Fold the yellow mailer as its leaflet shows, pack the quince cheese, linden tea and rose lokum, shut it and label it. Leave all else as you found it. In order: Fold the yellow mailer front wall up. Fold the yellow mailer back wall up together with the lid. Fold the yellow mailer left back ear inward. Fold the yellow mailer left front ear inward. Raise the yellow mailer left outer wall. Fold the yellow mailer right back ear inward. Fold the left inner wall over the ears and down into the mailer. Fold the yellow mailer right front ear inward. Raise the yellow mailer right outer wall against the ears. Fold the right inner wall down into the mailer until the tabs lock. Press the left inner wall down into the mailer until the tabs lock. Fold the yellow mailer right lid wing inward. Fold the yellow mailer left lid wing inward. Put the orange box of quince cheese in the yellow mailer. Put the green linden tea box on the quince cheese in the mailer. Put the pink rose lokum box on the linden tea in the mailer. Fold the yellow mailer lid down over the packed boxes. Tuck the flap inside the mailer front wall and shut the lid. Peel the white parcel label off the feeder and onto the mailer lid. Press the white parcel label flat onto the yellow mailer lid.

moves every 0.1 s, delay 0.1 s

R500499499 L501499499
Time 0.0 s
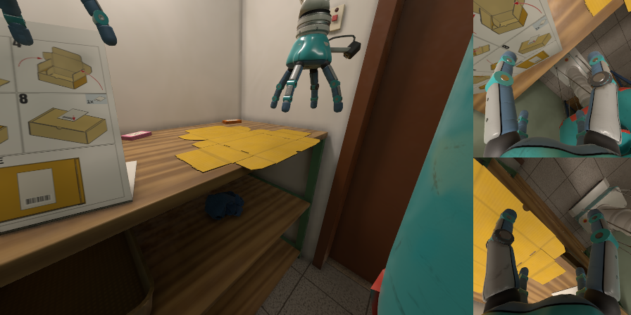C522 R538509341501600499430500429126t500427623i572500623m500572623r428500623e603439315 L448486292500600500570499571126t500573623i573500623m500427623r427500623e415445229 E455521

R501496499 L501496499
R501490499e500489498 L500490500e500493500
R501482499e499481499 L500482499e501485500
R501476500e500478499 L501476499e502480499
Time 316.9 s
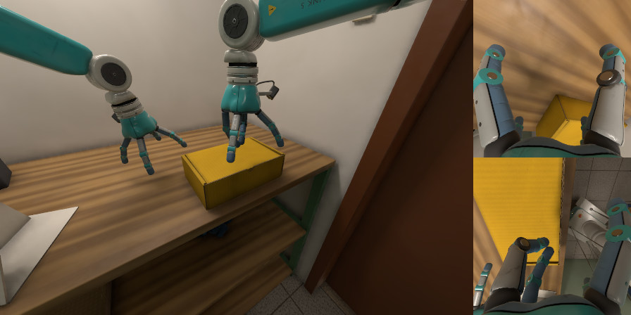C531 R505542329500600499480499402093t500483623i587500614m500589614r493500623e568474295 L441557347516597516474489596126t500584616i584500616m500416616r416500616e397472284 E498529

R533499460497501498500t500484499i469500502r476500499 L515490456496506502500t500489505i486500505m500512505r514500505e492483494
R533500461497500498500t500491499r487500499 L516493456494504505500t500492502i487500502m500511502r513500502e502482499
R533499461497500498500i495500500m500495499 L517492457494503507500t500494501i489500501m500511501r511500501
R534500460496501498500 L519492457493502509500t500496500i487500500m500513500r513500500
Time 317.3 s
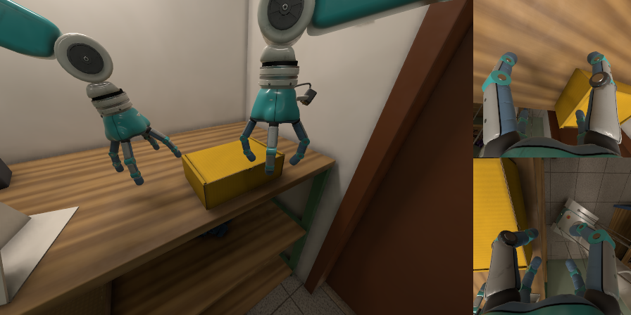C531 R521542310503600495479496402067t500461623i541500623m500541624r462500623e590471293 L448552326515599507483495599124t500569623i567500623m500432623r433500623e393461281 E498529

R533499460496501499500 L521491459493500509500t500496500i488500500m500512500r512500500
R533500460497500498500 L523489461492498509500t500492500i488500500m500512500r512500500
R533500461497500498500 L524487462491496509500t500490500i488500500m500512500r512500500
R533500461497501498500 L527484465491492508500t500490500i488500500m500512500r512500500e529487509
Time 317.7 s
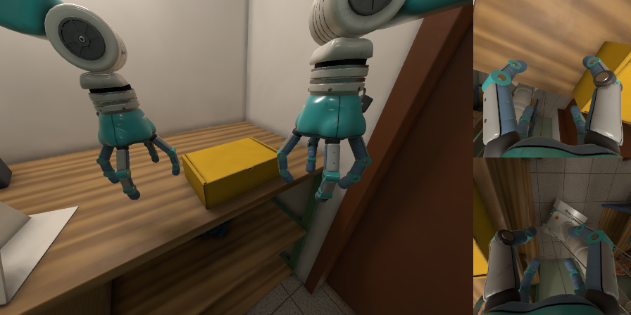C531 R534542295505599491477492403066t500460623i540500623m500540623r461500623e601469289 L455548310503600498483502599106t500564623i555500623m500444623r445500623e399457283 E498529

R531499463497501498500 L527483470492490507500t500491500i488500500m500512500r512500500e530488508
R519499477 L517489482494493505500t500492500i488500500m500512500r512500500
R506499492 Lt500491500i488500500m500512500r512500500
L499499500t500491500i488500500m500512500r512500500
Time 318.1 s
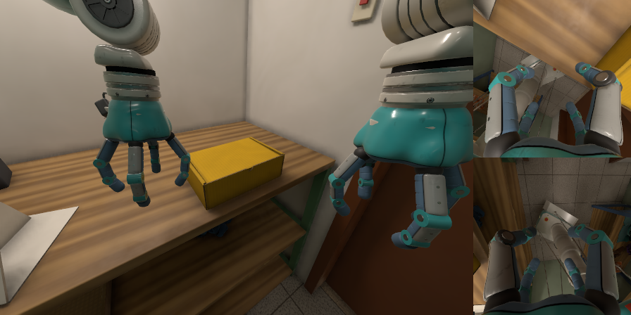C531 R546542280507599487476489403066t500460623i540500623m500540623r461500623e612468283 L465543298493599486471511595078t500551624i540500623m500459623r460500623e409453287 E498529

Lt500490500i488500500m500512500r512500500
L501498499t500490500i488500500m500512500r512500500
Lt500488500i489500500m500512500r511500500
Lt500487500i495500500m500505500r505500500
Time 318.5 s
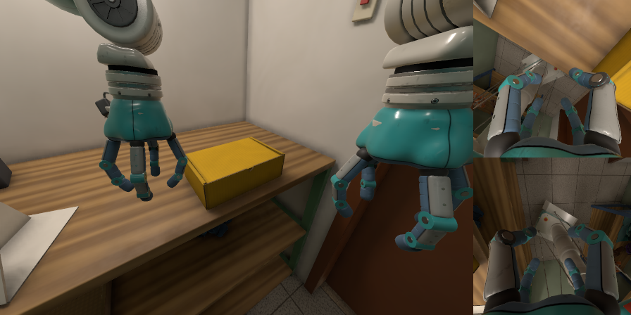C531 R546542280507599487476489404066t500460623i540500623m500540623r461500623e612468283 L465543298493599486471512595053t500539624i527500623m500473623r473500623e410453286 E498529

Lt500487500i495500500m500506500r505500500
Lt500487500m500503500 B500500501
Lt500496498i491500497m500509497r509500497 B500500505
Lt500496500i499500500m500501500r501500500 B500500512
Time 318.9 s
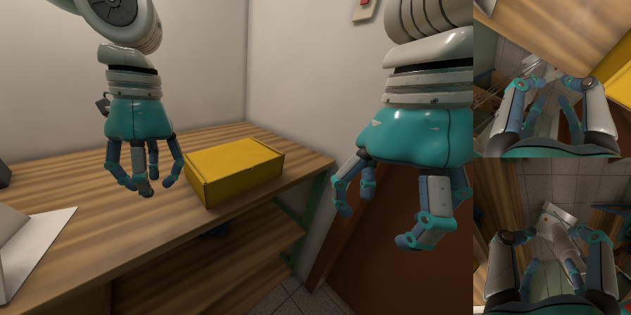C531 R546542280507599487476489403066t500460623i540500623m500540623r461500623e612468283 L465543298493599486471512595031t500524624i521500623m500479623r479500623e409453286 E498529

Lt500495498i495500498m500506498r506500498 B500500520
Lt500490497i490500496m500510496r510500496 B499501527
Lt500499500i500500501m500499500r499500500 B499502531
R499499499 L499499499t500502501i505500502m500495502r495500502 B500503536
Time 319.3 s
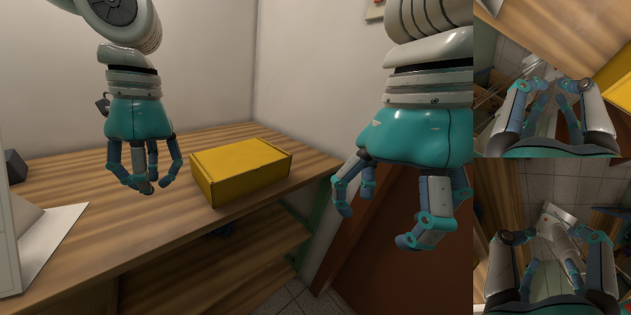C531 R546542280507599487476489403066t500460623i540500623m500540623r461500623e612468283 L465543297493599486471512595021t500519622i516500621m500485621r485500621e410453286 E498529

B500504541
B499505547
B499507552
L500498499 B499509556
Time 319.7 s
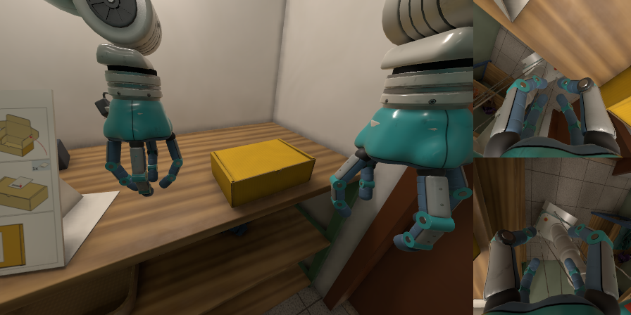C531 R546542280507599487476489404066t500460623i540500623m500540623r461500623e610468286 L465543298493599486471512595027t500520623i520500623m500480623r480500623e408453284 E498529

L499499500 B498511560
R499499501 B498512563
B497515566
B496518567
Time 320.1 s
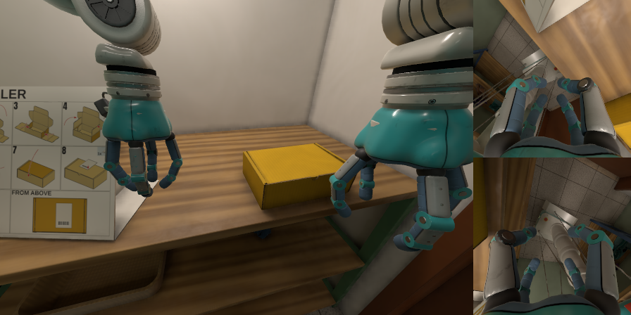C531 R546542281507599487476489403066t500460623i540500623m500540623r461500623e612468283 L465543298493599486471512595027t500520623i520500623m500480623r480500623e409453286 E498529

B496520571
R500499500500499500500 B496523575
R499499500 L499499500 B496525576
B496528579
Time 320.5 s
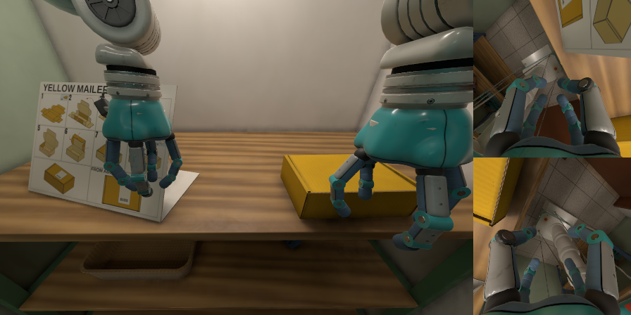C531 R546542281507599487477489403066t500460623i540500623m500540623r461500623e610468287 L465543298493599486471512595027t500520623i520500623m500480623r480500623e407453284 E498529

B497531582
B498534585
L499499500 B500537583
R500499500 B501539583
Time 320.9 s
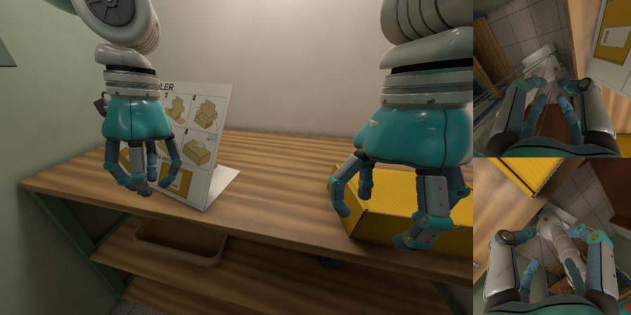C531 R546542281507599487477489403066t500460623i540500623m500540623r461500623e612468283 L465543298493599486471512595027t500520623i520500623m500480623r480500623e409453286 E498529

B504542580
B505545574
B506547563
B505550556
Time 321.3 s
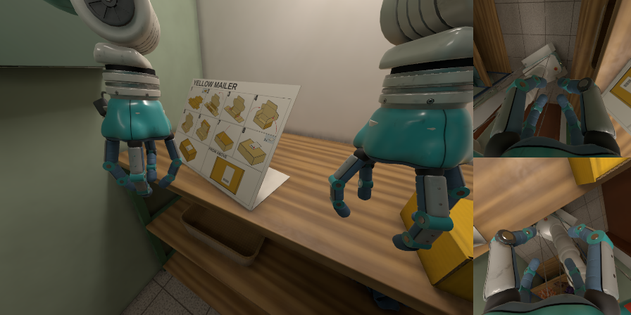C531 R546542281507599487477489403066t500460623i540500623m500540623r461500623e610468287 L465543297493599486471512595027t500520623i520500623m500480623r480500623e407453284 E498529

B505552551
B504555548
B504557547
L500499500 B503559544
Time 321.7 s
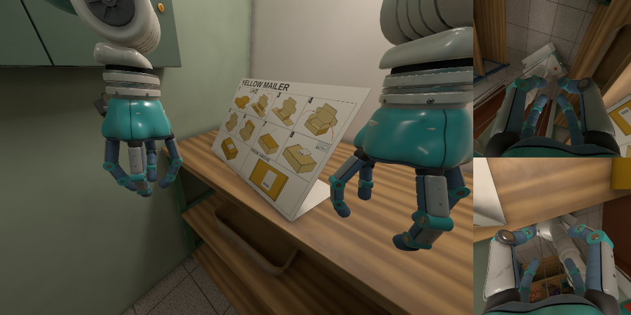C531 R546542281507599487477489403066t500460623i540500623m500540623r461500623e610468287 L465543297493599486471512595027t500521623i520500623m500480623r480500623e407453284 E498529

B503561538
B503564534
B502565530
B501567525
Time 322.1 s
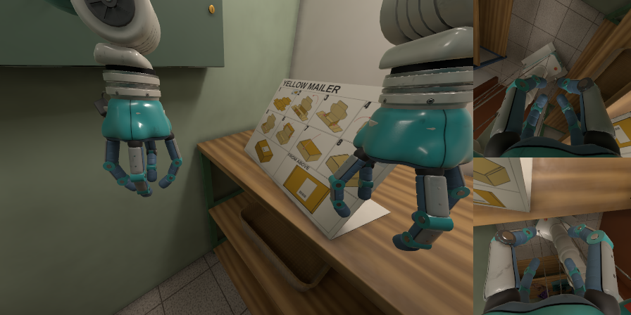C531 R546542281507599487477489403066t500460623i540500623m500540623r461500623e611468284 L465543298493599486471512595027t500520623i520500623m500480623r480500623e409453286 E498529

B501569519
R500499499500501500500 B501571513
B500572508
B499573502
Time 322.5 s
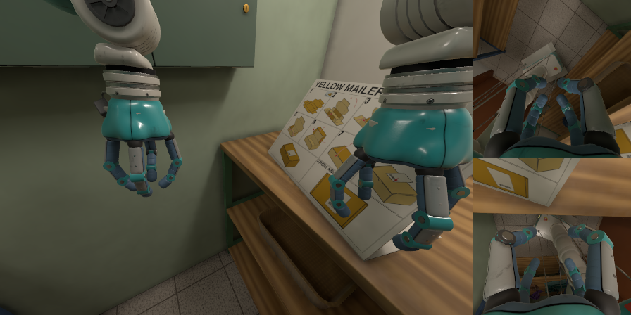C531 R546542281507599487477489403066t500460623i540500623m500540623r461500623e611468283 L465543298493599486471512595027t500520623i520500623m500480623r480500623e409453286 E498529

B498574498
R501498497 B498574502
hold
hold
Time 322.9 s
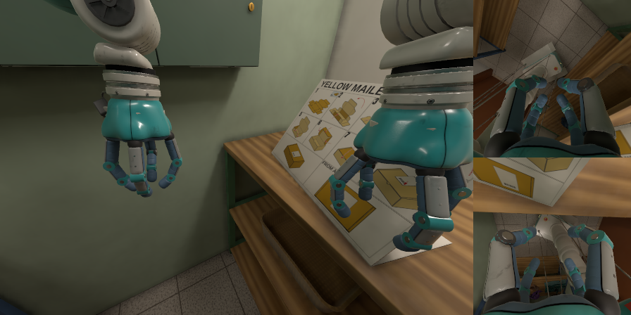C531 R546542280507599487476489404066t500460623i540500623m500540623r461500623e611468283 L465542297493599486471512595027t500520623i520500623m500480623r480500623e409453286 E498529

hold
hold
hold
hold
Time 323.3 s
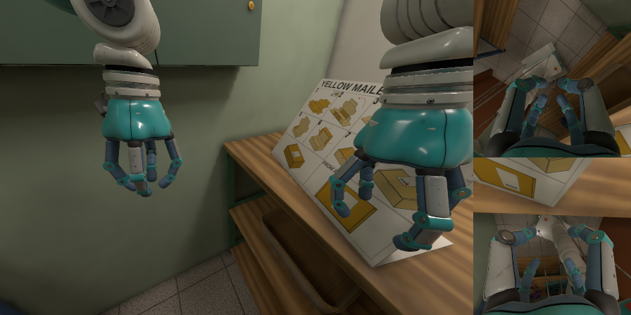C531 R546542280507599486476488404066t500460623i540500623m500540623r461500623e611468283 L465543297493599486471512595027t500520623i520500623m500480623r480500623e409453286 E498529

hold
hold
hold
hold
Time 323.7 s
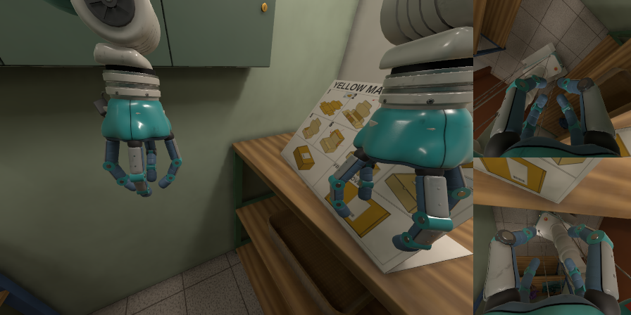C531 R546542280507599486476489404066t500460623i540500623m500540623r461500623e612468282 L465543298493599486471512595027t500520623i520500623m500480623r480500623e410453287 E498529

B500500503 E499500
R499498498501499500500 L498498496500499500500 E487499
R490499506500497500500 L488501500500497500500 E462497
L492502501 E429495
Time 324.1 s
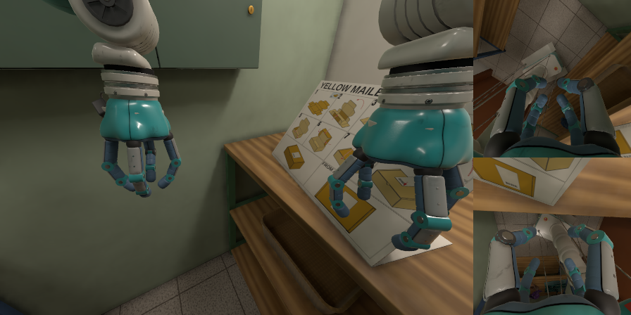C530 R545542281507599488478489403066t500460623i540500623m500540623r461500623e610469286 L463542297493599486469511594027t500521623i520500623m500480623r480500623e407453286 E498529

R504498496 L505496495 E398493
R509497493501502500500 L510495498501501500500 E374491
R505499498 L504499504500502500500 E363490
R501500501 L500501505 E366490
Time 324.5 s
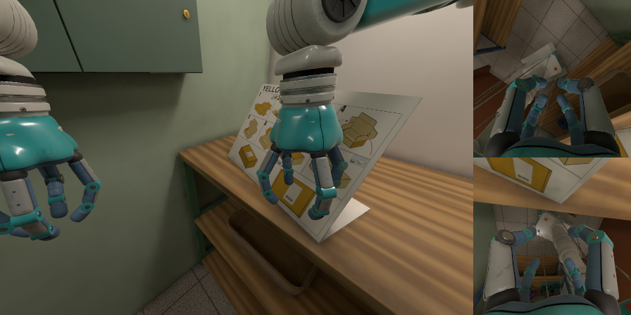C529 R520543294512599491517489402066t500460623i540500623m500540623r461500623e579469322 L439543278499599485435511576027t500521623i520500623m500480623r480500623e391454246 E476528

R502499500500501500500 E383492
R504498499 E411494
L502498499 E446496
hold
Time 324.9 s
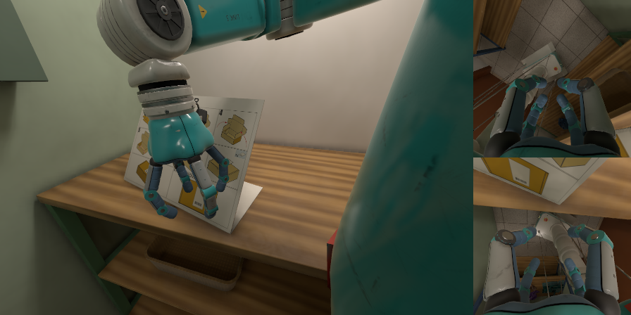C527 R483544295515599498563489423066t500460623i540500623m500540623r461500623e520470349 L420544240507599486406512533027t500521623i520500623m500480623r480500623e396455188 E445526

hold
hold
hold
hold
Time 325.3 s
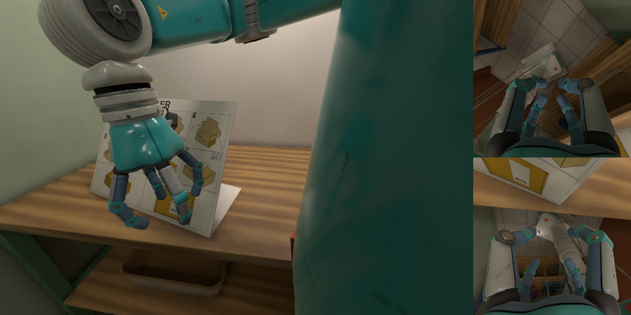C526 R476544293515599499570489429066t500460623i540500623m500540623r461500623e509470350 L419545233509599487404512525027t500521623i520500623m500480623r480500623e400455179 E440525

hold
R500486511504491498500
R500473523509483497500
R499465528509481497500
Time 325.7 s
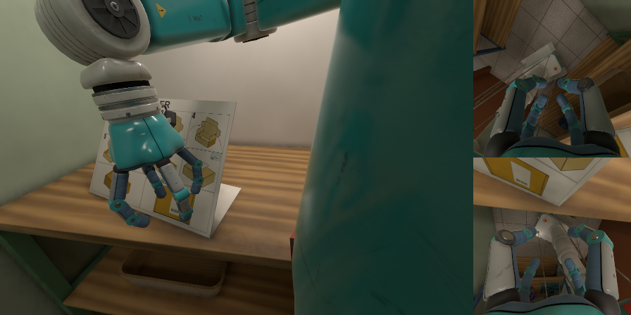C526 R476542295516599503573490433066t500460623i540500623m500540623r461500623e509469350 L419545233509599487404512525027t500521623i520500623m500480623r480500623e400455179 E440525

R498461530507481498500
R498459532504483500500
R499459532500485502500
R501459532497486504500
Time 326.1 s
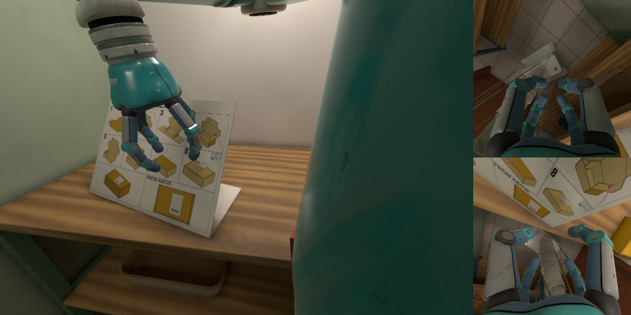C526 R475526309516597517589493455066t500460623i540500623m500540623r461500623e516458351 L419545233509599487404512525027t500521623i520500623m500480623r480500623e400455179 E440525

R504460533494487507500
R507462535493488512500
R510464538492488516500
R514469539493489518500
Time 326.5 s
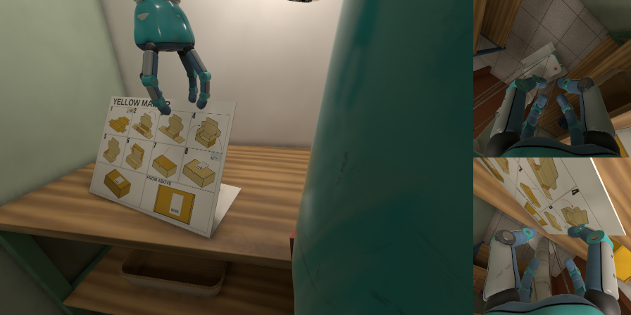C526 R476509323502599511596501473066t500460623i540500623m500540623r461500623e538452354 L419545233509599487404512525027t500521623i520500623m500480623r480500623e400455179 E440525

R515473540495489521500
R516479542500490523500
R516485545504491524500
R513493547508491523500
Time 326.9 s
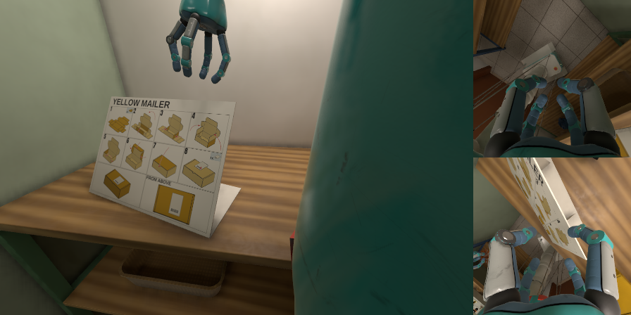C526 R481498341470595501595530488066t500460623i540500623m500540623r461500623e569451349 L419545233509599487404512525027t500521623i520500623m500480623r480500623e400455179 E440525

R508502548512491522500
R499512546514493520500
R493521543513495518500
R491528539511497517500
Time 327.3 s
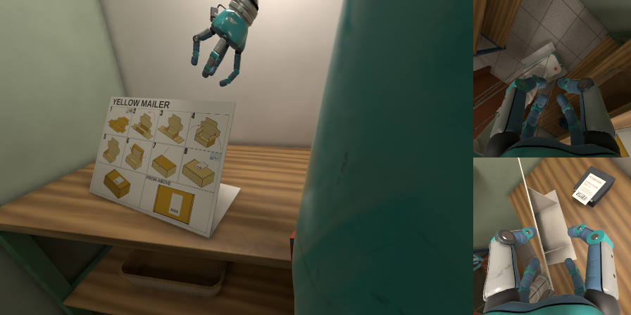C526 R483500364438578510578562508066t500460623i540500623m500540623r461500623e585450340 L419544233509599487404512525027t500521623i520500623m500480623r480500623e399455179 E440525

R491532537510499516500
R492534533510501515500
R492536530509503514500
R494536527509504513500
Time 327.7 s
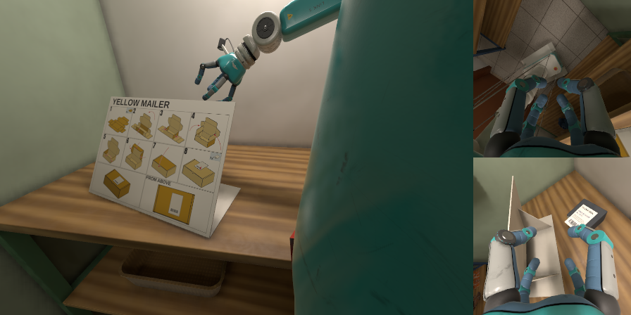C526 R478515380422559519562576519066t500460623i540500623m500540623r461500623e580454344 L419545233509599487404512525027t500521623i520500623m500480623r480500623e400455179 E440525

R497536524509505511500
R498538521509506511500
R499542519510507511500
R498544516512508510500
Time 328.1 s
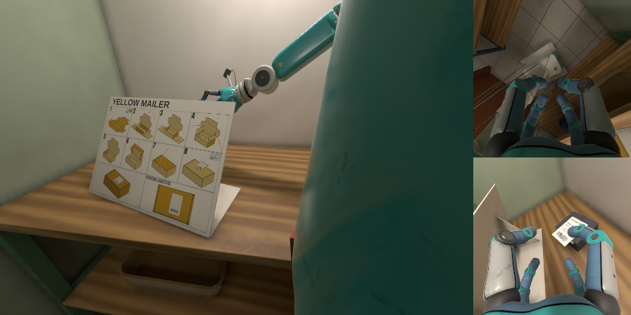C526 R476532390415541533550583525066t500460623i540500623m500540623r461500623e571463352 L419544233508599487404512525027t500521623i520500623m500480623r480500623e400455179 E440525

R497545511513508509500 L500499499
R495542504513507508500e469538511
R494536499513506507500
R492528495513505505500
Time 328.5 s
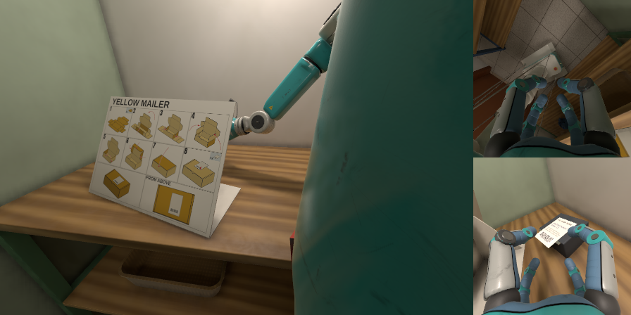C526 R474551394415523547543583537066t500460623i540500623m500540623r461500623e557480357 L419544233508599487404512525027t500521623i520500623m500480623r480500623e400455179 E440525

R493522492511504504500
R495512494507503503500
R498504497503501501500
hold
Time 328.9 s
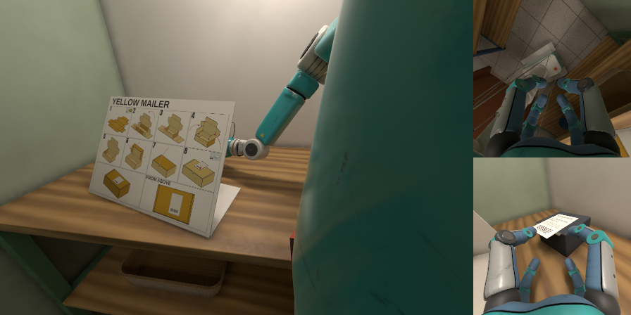C526 R472559392416512554540579546066t500460623i540500623m500540623r461500623e552489357 L419544233509599487404512525027t500521623i520500623m500480623r480500623e400455179 E440525

hold
R493499489500498500500t500505500i495500500m500495500r505500500
R486500480500497500500
R486500487t500505500i495500500m500495500r505500500
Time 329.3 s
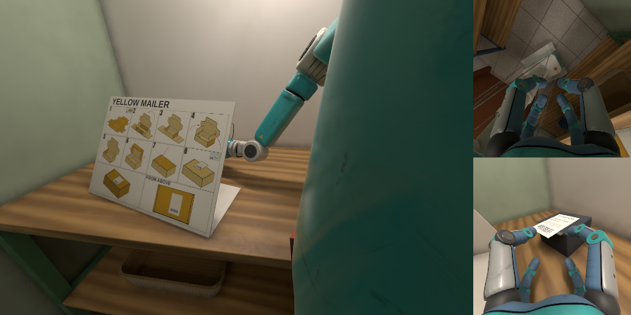C526 R469559388415511552539579547062t500462623i538500623m500538623r462500623e551491357 L419544233509599487404512525027t500521623i520500623m500480623r480500623e400455179 E440525

R491500501t500505500i495500500m500495500r506500500
R493500506t500505500i495500500m500495500r506500500
R493500506t500505500i495500500m500495500r506500500e491502500
R493499506t500505500i495500500m500495500r506500500
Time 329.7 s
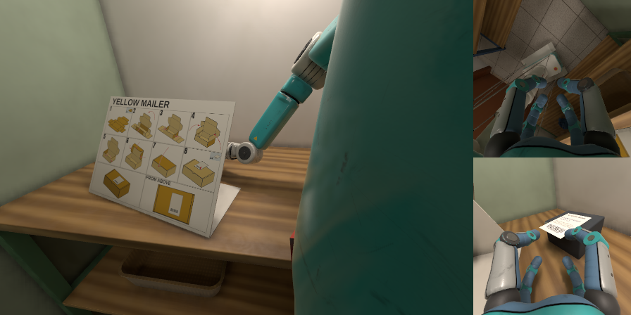C526 R465560388415511551539579547051t500468623i532500623m500532623r469500623e548492357 L419544233509599487404512525027t500521623i520500623m500480623r480500623e400455179 E440525

R494499506t500505500i495500500m500495500r506500500
R495499506t500505500i495500500m500495500r506500500
R495498505t500505500i495500500m500495500r506500500
R495498505t500505500i495500500m500495500r506500500
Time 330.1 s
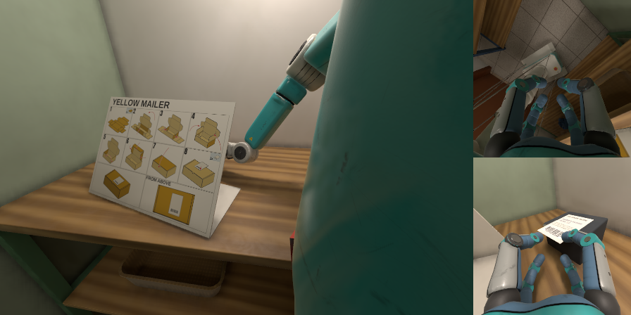C526 R462561391415511551539579547039t500474623i527500623m500527623r475500624e546493357 L419545233509599487404512525027t500521623i520500623m500480623r480500623e400455179 E440525

R495499505t500505500i495500500m500495500r506500500
R496499505t500505500i495500500m500495500r506500499
R496498504t500505500i495500500m500495500r506500499
R496498504t500505500i495500500m500495500r506500500
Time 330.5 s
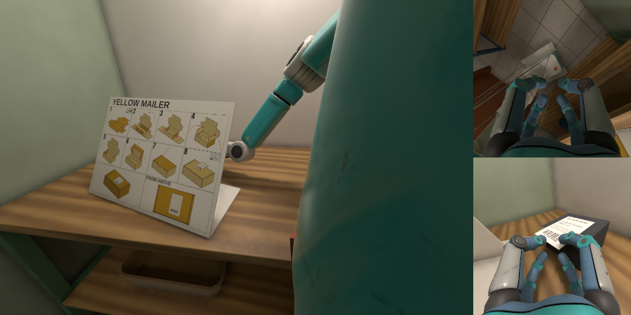C526 R460561393415511551539579547029t500480623i522500623m500522623r481500623e544493356 L419545233509599487404512525027t500521623i520500623m500480623r480500623e400455179 E440525

R497498504t500505500i495500500m500495500r505500500
R498499503t500505500i495500500m500495500r505500500
R499499503t500505500i495500500m500495500r506500500
R500499503t500505500i495500500m500495500r505500500
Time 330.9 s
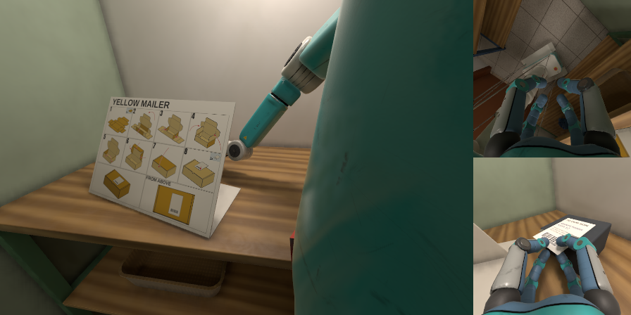C526 R458561395415511551539579547017t500486623i516500623m500516623r487500623e543494356 L419545233509599487404512525027t500521623i520500623m500480623r480500623e400455179 E440525

R500498502t500505500i495500500m500495500r505500500
Rt500505500i495500500m500495500r506500500
Rt500505500i495500500m500494500r506500500
Rt500500499i494500500m500494500r501500500
